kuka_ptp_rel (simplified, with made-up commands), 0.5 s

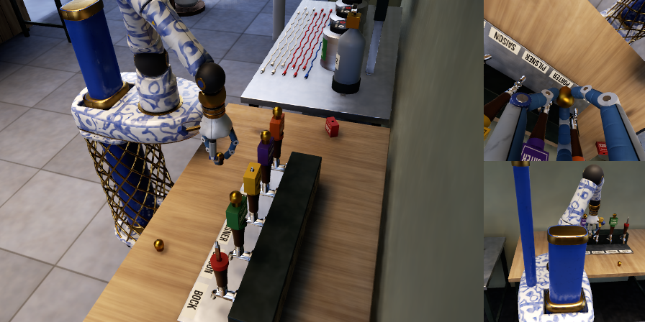R joints 71 24 41 114 -20 49 -116, 387 -241 212, 1 0 -100, -13 99 0, 23, tips 0 -18 146, 18 10 146, -18 10 146. Torso joints 571. Base. Camera 766 -1020 941, -28 70 -66, 94 34 -4

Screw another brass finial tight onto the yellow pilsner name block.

PTP_REL {A1 -4.27, A2 4.08, A3 0.47, A4 -22.81, A5 0.82, A6 19.07, A7 -4.21}
GRIP(8.3)
